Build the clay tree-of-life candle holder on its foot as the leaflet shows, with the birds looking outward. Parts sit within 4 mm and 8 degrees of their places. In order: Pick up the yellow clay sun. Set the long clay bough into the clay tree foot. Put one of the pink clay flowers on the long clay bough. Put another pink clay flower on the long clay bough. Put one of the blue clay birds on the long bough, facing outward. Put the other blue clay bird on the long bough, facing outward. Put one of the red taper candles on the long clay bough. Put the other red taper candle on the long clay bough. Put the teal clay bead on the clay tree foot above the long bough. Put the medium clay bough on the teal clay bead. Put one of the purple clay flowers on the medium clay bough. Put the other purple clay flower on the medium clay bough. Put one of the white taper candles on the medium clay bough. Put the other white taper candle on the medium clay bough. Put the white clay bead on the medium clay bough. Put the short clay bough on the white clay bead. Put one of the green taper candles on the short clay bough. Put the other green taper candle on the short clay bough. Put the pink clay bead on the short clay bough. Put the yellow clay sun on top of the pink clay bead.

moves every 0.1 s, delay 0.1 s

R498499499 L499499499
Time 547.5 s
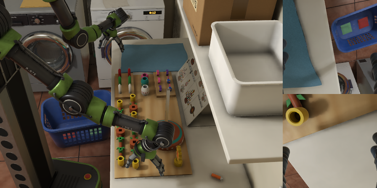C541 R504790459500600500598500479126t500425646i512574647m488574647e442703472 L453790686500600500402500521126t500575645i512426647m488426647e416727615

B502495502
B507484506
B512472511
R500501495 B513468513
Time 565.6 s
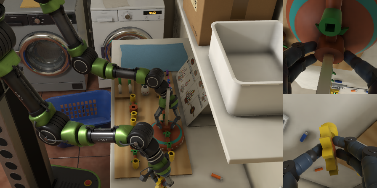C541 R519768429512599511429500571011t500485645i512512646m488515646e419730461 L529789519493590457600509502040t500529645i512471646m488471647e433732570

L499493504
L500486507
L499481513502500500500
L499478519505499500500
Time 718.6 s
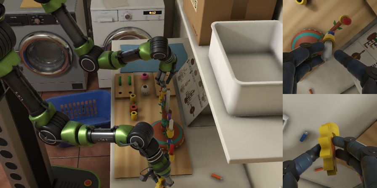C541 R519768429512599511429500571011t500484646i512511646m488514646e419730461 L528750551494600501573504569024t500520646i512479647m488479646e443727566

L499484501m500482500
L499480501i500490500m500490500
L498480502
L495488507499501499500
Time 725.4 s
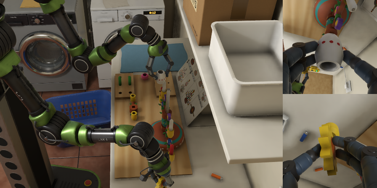C541 R519768429511599511429500571011t500485646i512511646m488514646e419730461 L523725533511592462596500528035t500526645i512474647m488474646e439729569

L517483461499505500500
L511494475
L505501487
L501503495
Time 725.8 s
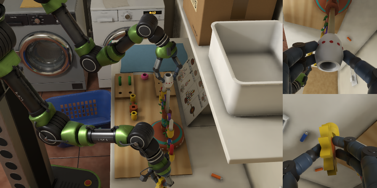C541 R519769429511599511429500571011t500485646i512511646m488514646e419730461 L529720521509592461597501523035t500526645i512474647m488474646e446725563

hold
hold
hold
hold
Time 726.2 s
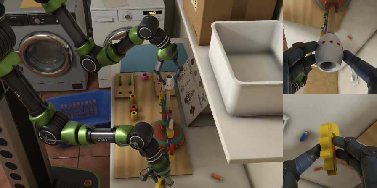C541 R519769429512599511429500571011t500485646i512511646m488514646e419730461 L529721520509591460597501523035t500526645i512474647m488474646e445725563

L499501501501500500500
L498502501
L498503500502500500500
L498504500502500500500
L498505500
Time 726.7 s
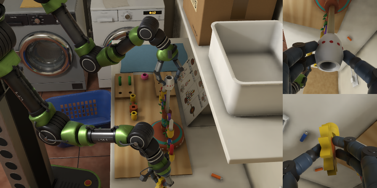C541 R519768429512599511429500571011t500485646i512511646m488514646e419730461 L529722520509592462597500523035t500526645i512474647m488474646e445725563

L499505501
L499505501
L499505502
L499505502
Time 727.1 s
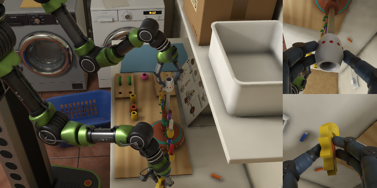C541 R519769429512599511429500571011t500485646i512511646m488514646e419730461 L529724520508592463597500523035t500526645i512474647m488474646e444726563

L499505501
L499505501
L499504501
L498503501
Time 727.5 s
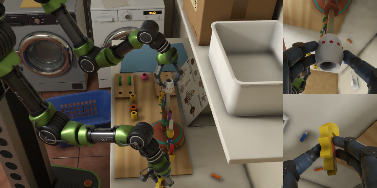C541 R519768429512599511429500571011t500485646i512511646m488514646e419730461 L529726520509592462597500523035t500526645i512474647m488474646e443726564

hold
hold
hold
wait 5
L499507501
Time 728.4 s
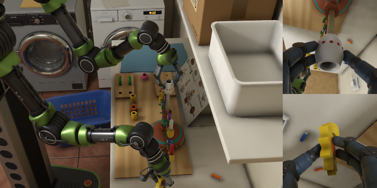C541 R519768429512599511429500571011t500485646i512511646m488514646e419730461 L529727520509592463597500523035t500526645i512474647m488474646e443727564

L499517501
L499533501
L499547501
L498557501
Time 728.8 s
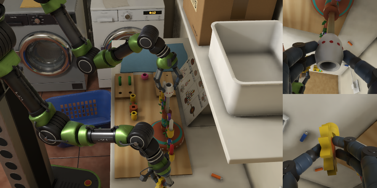C541 R519768429512599511429500571011t500485646i512511646m488514646e419730461 L529736520508592463597500523035t500526645i512474647m488474646e439729565

L498560501
L498552501
L498540501
L499525501
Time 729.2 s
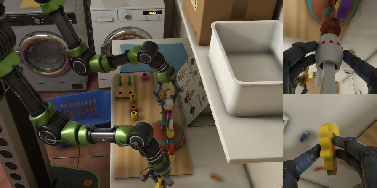C541 R519768429512599511429500571011t500485646i512511646m488514646e419730461 L529753520508592463597501523035t500526645i512474647m488474646e432732568

L499515501
hold
hold
hold
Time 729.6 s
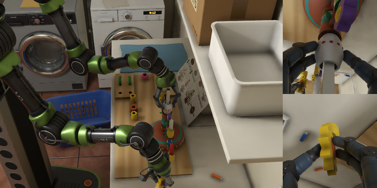C541 R519768429512599511429500571011t500485646i512511646m488514646e419730461 L529757520509592462597500523035t500526645i512474647m488474646e431733569

hold
Lt500488497i500511498m500510498
L498498501t500496499i500504499m500503499
Lt500501500i500499500m500499500
L499499501t500502500i500498500m500498500
Lt500503500i500497500m500497500
Lt500504500i500496500m500496500
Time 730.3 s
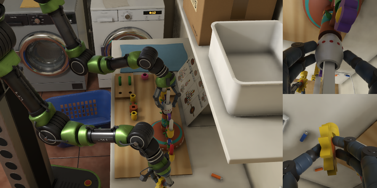C541 R519768429512599511429500571011t500485646i512511646m488514646e419730461 L529757520509592462597500523040t500529645i512471647m488472646e431733569

L499499501t500512500i500489500m500488500
L498498501m500490500
L498492504
L497485507501500500500m500497500
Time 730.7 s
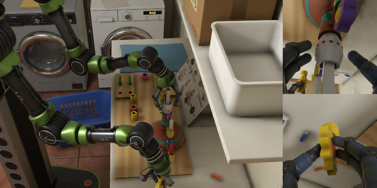C541 R519769429512599511429500571011t500485646i512511646m488514646e419730461 L529756520509592462597500523061t500540645i512462647m488462647e431733569

L494476512502501500500
L489471516504502500500
L479474520505502500500
L470481524506503500500
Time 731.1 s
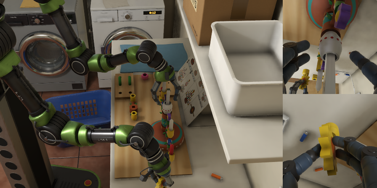C541 R519769429511599511429500571011t500485646i512511646m488514646e419730461 L526749524508593465598499522063t500541645i512461647m488461647e431733569

L461494527507503501500
L455506530508503501500
L453518532509503501500
L454527533509504501500
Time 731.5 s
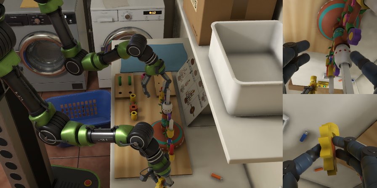C541 R519768429512599511429500571011t500485646i512511646m488514646e419730461 L513749534507596473598498518063t500541645i512461647m488461647e421736574

L457535534509504502500
L461541534509504502500
L466546535509504502500
L470549535509504501500
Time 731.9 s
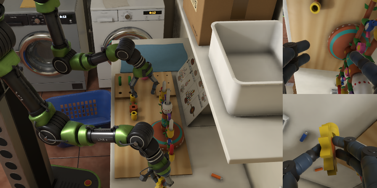C541 R519768429512599511429500571011t500485646i512511646m488514646e419730461 L501761545504598483599498514063t500541645i512461647m488461647e405739580

L475552536510504502500
L478553536510504502500
L482553536510504502500
L484551533509504502500
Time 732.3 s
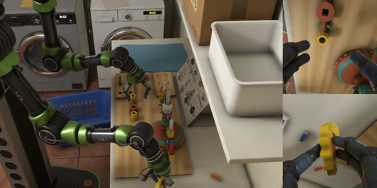C541 R519768429512599511429500571011t500485646i512511646m488514646e419730461 L493778556501600493600499509063t500541645i512461647m488461647e394738584

L487542528507503501500
L489532521505502501500
L493519513
L496510506502501500500
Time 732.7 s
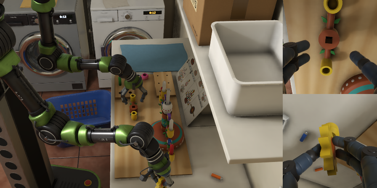C541 R519768429512599511429500571011t500485646i512511646m488514646e419730461 L490790564500600500600500506063t500541645i512461647m488461647e389738585

hold
hold
hold
hold
L499508500t500495500i500505500m500505500
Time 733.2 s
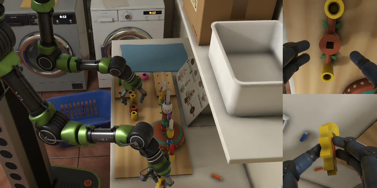C541 R519768429512599511429500571011t500485646i512511646m488514646e419730461 L490791565500600501600500506063t500541645i512461647m488461647e388738585

L500518500500499500500
L500527500t500495500i500505500m500505500
L500529500t500499500i500501500m500501500
L499524500t500495499i500504499m500504499
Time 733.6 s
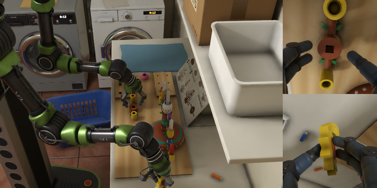C541 R519768429512599511429500571011t500485646i512511646m488514646e419730461 L490798564500600501600500506053t500536645i512465647m488465647e389738585

L499517500t500497500i500503500m500503500
L498510501t500495499i500505499m500504499
Lt500500501i500501500m500500501
Lm500500501
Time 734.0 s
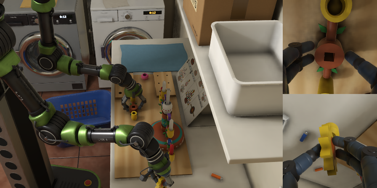C541 R519768429512599511429500571011t500485646i512511646m488514646e419730461 L490803565500600501600500506046t500532645i512469646m488468646e389738585

hold
hold
L500499500t500495500i500505500m500506500
hold
Lt500495499m500506499
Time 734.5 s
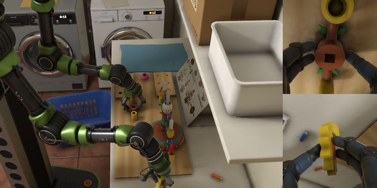C541 R519768429512599511429500571011t500485646i512511646m488514646e419730461 L490803565500600501600500506041t500530646i512472646m488471647e389738584

Lt500495500i500505501m500506500
Lt500495500i500504500m500506500
Lt500496500i500505500m500501500
Lt500497499i500503499m500503499
Lt500490496i500509497m500509497
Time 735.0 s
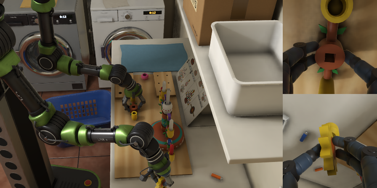C541 R519768429512599511429500571011t500485646i512511646m488514646e419730461 L490803564500600501600500506034t500526645i512475647m488475647e389738584

Lt500483493i500514495m500515495
Lt500481493i500515495m500516495
L499495500
L499487500
L502474498
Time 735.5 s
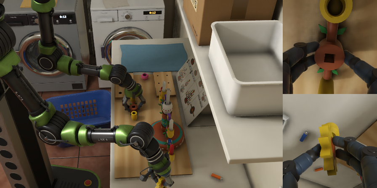C541 R519768429512599511429500571011t500485646i512511646m488514646e419730461 L490803564500600501600500506031t500524644i512476646m488476646e389738585

L508461494
L516449488
L520441483
L522436479
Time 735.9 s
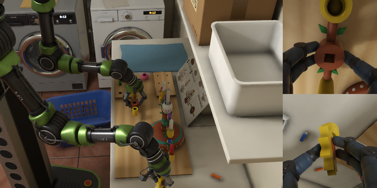C541 R519768429512599511429500571011t500485646i512511646m488514646e419730461 L493790562500600501600500506031t500524644i512476646m488476646e393738584

L521433477
L520432475
L519432474
L518432473
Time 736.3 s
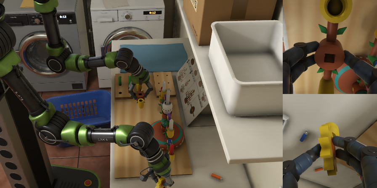C541 R519768429511599511429500571011t500485646i512511646m488514646e419730461 L500769555500600501600500506031t500524644i512476646m488476646e406739580

L518433472
L519434469
L521436467
L523439465
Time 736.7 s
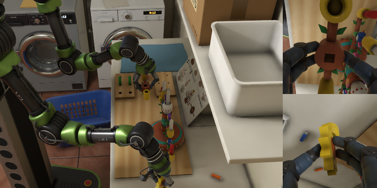C541 R519768429512599511429500571011t500485646i512511646m488514646e419730461 L507748545500600501600500506031t500524644i512476646m488476646e423736572

L525443463
L529449460
L533455458
L535464459
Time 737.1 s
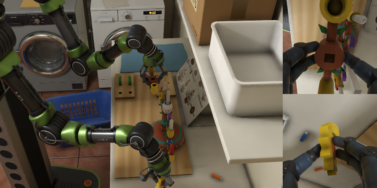C541 R519768429512599511429500571011t500485646i512511646m488514646e419730461 L516731533500600501600500506031t500524644i512476646m488476646e440727561

L536474462
L530486470
L521497480499501499500
L511503490
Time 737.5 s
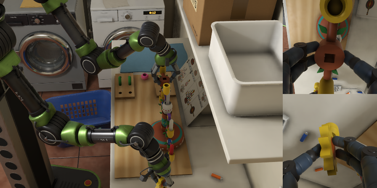C541 R519769429511599511429500571011t500485646i512511646m488514646e419730461 L527723521499600501600501506031t500524644i512476646m488476646e450719553

hold
hold
hold
hold
